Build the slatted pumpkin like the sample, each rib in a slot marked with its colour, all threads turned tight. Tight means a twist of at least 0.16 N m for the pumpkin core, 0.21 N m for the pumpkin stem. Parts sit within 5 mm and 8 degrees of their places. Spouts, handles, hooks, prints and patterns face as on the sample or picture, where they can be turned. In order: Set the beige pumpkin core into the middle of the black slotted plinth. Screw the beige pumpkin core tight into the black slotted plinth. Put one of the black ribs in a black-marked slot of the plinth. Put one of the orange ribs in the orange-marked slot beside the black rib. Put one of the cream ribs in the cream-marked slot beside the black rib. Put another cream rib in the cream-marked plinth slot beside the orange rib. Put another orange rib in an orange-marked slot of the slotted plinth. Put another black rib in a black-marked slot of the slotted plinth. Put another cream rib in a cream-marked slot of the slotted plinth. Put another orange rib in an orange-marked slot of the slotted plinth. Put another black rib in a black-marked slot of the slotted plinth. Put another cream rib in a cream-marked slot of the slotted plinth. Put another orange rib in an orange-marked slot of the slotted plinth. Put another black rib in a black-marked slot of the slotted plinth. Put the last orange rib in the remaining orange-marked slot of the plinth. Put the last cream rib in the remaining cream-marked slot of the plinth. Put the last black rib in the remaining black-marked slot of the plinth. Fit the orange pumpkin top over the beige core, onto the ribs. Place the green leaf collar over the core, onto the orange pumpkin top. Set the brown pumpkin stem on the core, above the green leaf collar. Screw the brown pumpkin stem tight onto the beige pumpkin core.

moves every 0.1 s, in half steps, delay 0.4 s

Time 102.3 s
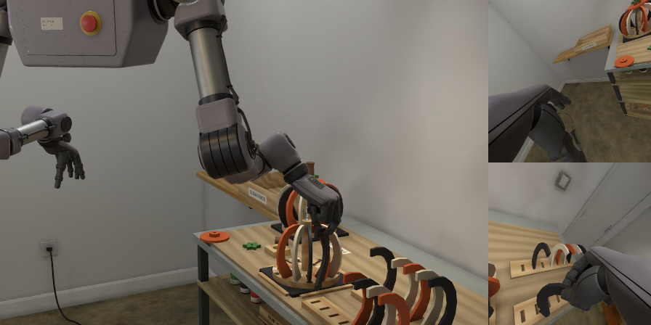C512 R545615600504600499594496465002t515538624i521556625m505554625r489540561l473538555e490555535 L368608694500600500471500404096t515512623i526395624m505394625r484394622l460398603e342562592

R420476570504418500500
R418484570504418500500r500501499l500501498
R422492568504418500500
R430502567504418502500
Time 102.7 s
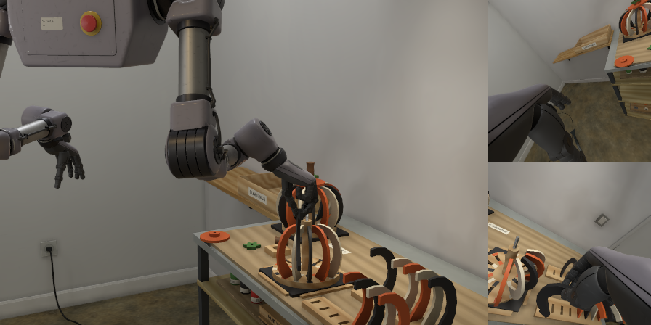C512 R531607613505600501598495521002t515538624i521556625m505554625r488541557l473538553e475555531 L368608694500600500471500404096t515512623i526395624m505394625r484394622l460398603e342562592

R447514566502420502500
R469528564502418502500
R493544558502420502500
R526556548502420504500
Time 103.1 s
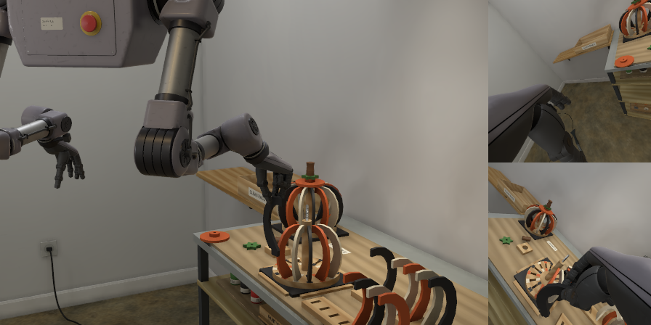C512 R515604626504600505570494571002t515538624i521556625m505554625r488542556l472539551e460555534 L368608694500600500471500404096t515512623i526395624m505394625r484394622l460398603e342562592

R551564544502420504500
R564556531502432504500
R559548521502444504500
R543536511502454504500
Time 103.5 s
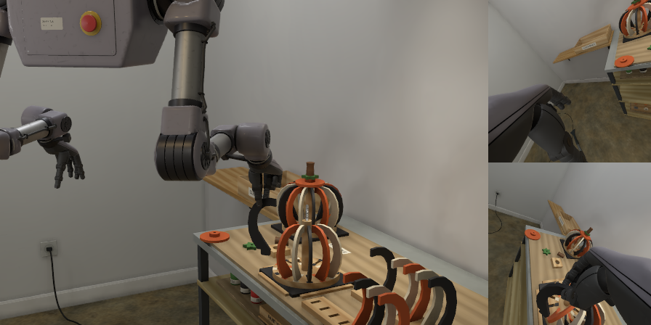C512 R510611639501600507521493598002t515538624i521556625m505554625r488542556l472539551e469558538 L368608694500600500471500404096t515512623i526395624m505394625r484394622l460398603e342562592

R528524506500464502500
R514516503500480502500
R506512502500492500500i498481491r500501499l500501500
hold
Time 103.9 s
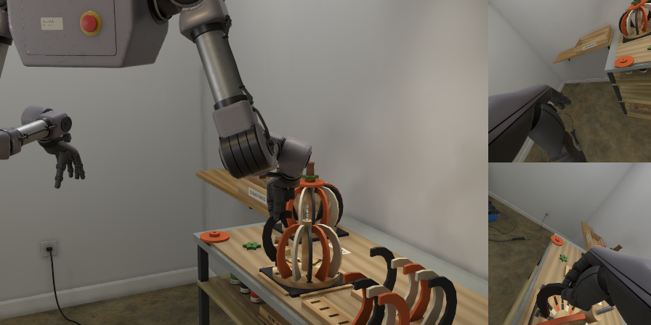C512 R521622645497600507475493597002t515538624i521556625m505554625r488542556l472539551e500557544 L368608694500600500471500404096t515512623i526395624m505394625r484394622l460398603e342562592

hold
R500500500
hold
hold
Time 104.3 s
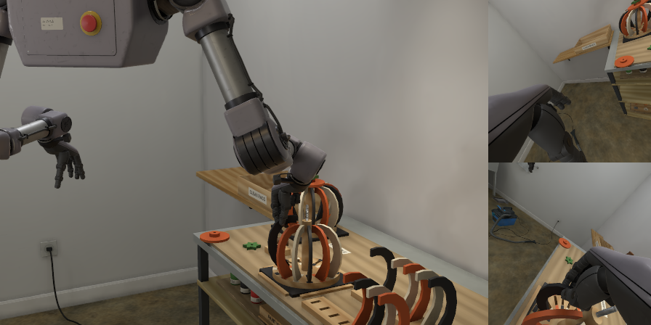C512 R523625645495600506463492593002t515538624i521556625m505554625r488542556l472540551e507556549 L368608694500600500471500404096t515512623i526395624m505394625r484394622l460398603e342562592

R500500500500494502500
R500500500498490502500
R500500502498492500500
R498504500
R498506500
R502508500
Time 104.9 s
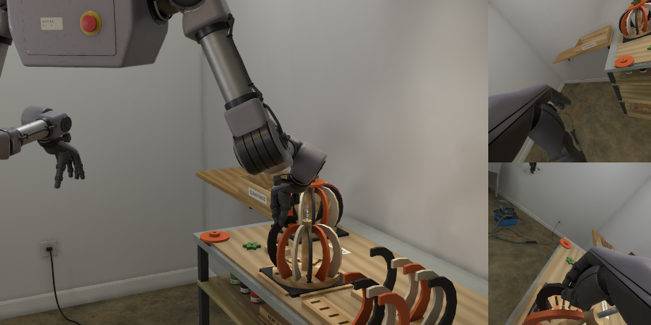C512 R523625645494600506461492592002t515538624i521556625m505554625r488543555l472540551e507556549 L368608694500600500471500404096t515512623i526395624m505394625r484394622l460398603e342562592

R502510502
R500510500
R500510500
R500510500
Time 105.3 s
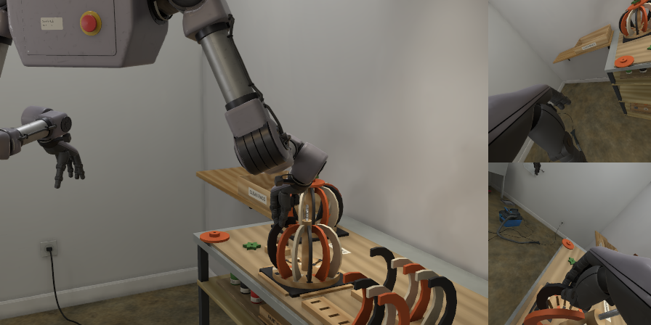C512 R523626645495600505459493591002t515538624i521556625m505554625r488543555l472540551e507557551 L368608694500600500471500404096t515512623i526395624m505394625r484394622l460398603e342562592

R500510500
R500508500t504526489i499485494m500486493
R500506500t501509497i500495498m500495498
R500504500t500499500i500501500m500501500
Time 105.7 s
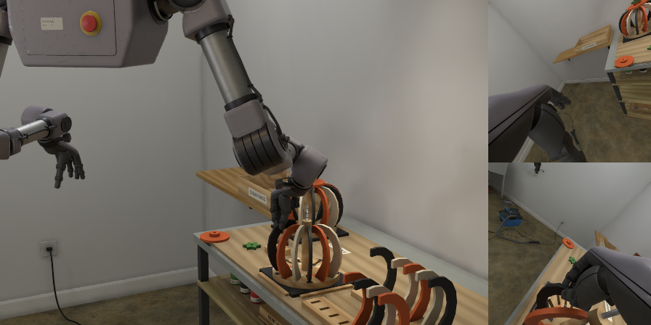C512 R523628645495600505459493591002t515538624i521556625m505554625r488543555l472540551e507557552 L368608694500600500471500404096t515512623i526395624m505394625r484394622l460398603e342562592

R498502500
R498500502i500501500
Rt500500499i500501500m500501500
R500500502t500498500i500503500m500503500
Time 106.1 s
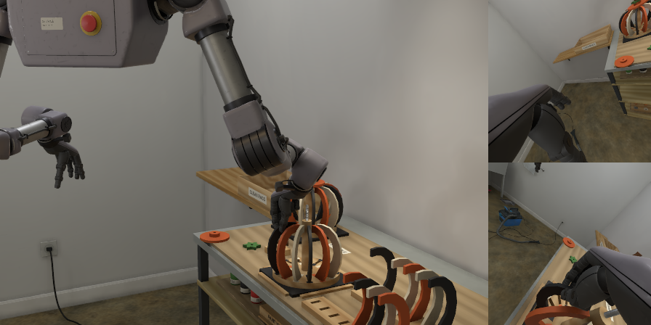C512 R523630646495600505459493591003t515537624i521556625m505554626r488543555l472540551e506558552 L368608694500600500471500404096t515512623i526395624m505394625r484394622l460398603e342562592

Rt500496499i500505499m500506499r500499503l500499502
Rt500496500i500504500r500499505l500499504
Rt500498500i500501500m500503500r500499506l500499504
Rr500499505l500499505
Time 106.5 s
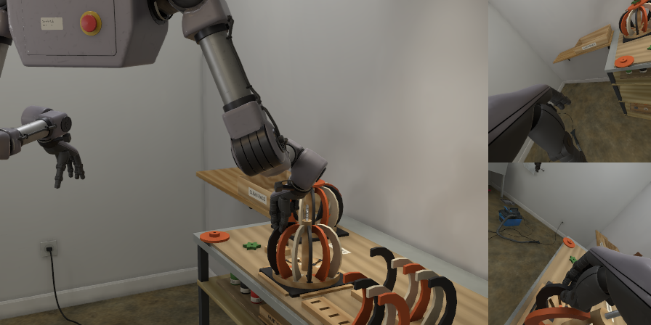C512 R523630646495600505459493591007t515536624i521558626m505556626r488543555l472540551e506558553 L368608694500600500471500404096t515512623i526395624m505394625r484394622l460398603e342562592

Rr500499505l500499504
R500498500r500499504l500499504
R500482500r500499503
R502464498500508500500t500498500i500502500m500502500
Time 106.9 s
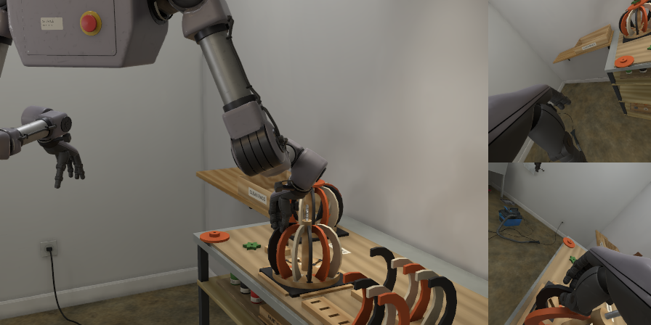C512 R523630646495600505459493591015t515532624i522562625m505562625r488542561l473539555e506558553 L368608694500600500471500404096t515512623i526395624m505394625r484394622l460398603e342562592

R511456491502528500500
R524460480500550500500
R543462463500568500500i500501500
R558462452500576498500
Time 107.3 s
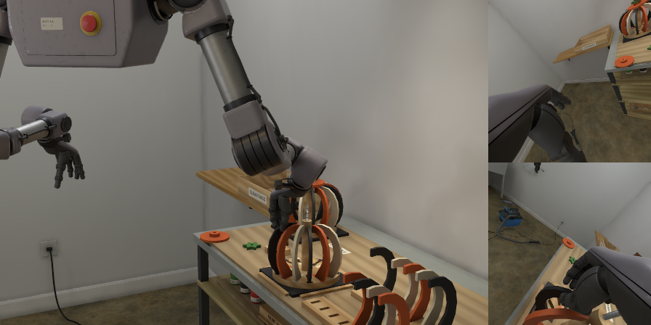C512 R523628646495600505459493591014t515532624i522561625m505562626r489540565l473538559e506558552 L368608694500600500471500404096t515512623i526395624m505394625r484394622l460398603e342562592

R571468441500584498500
R575476440500586498500
R579486440498586498500
R583494438498588498500
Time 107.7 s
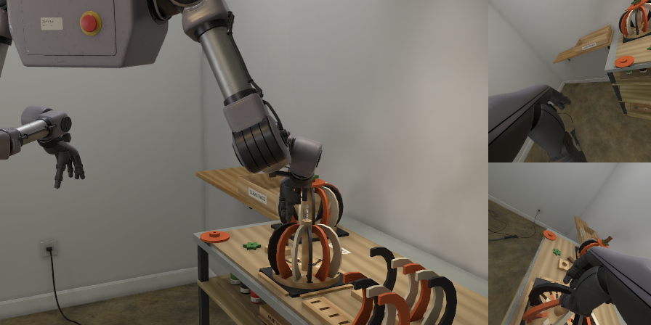C512 R529619641497600507496493600018t515530624i522563625m505564626r489540566l473538559e507554542 L368608694500600500471500404096t515512623i526395624m505394625r484394622l460398603e342562592

R583502438498588500500
R581506436498586500500
R581510436496588500500
R579514438496588500500
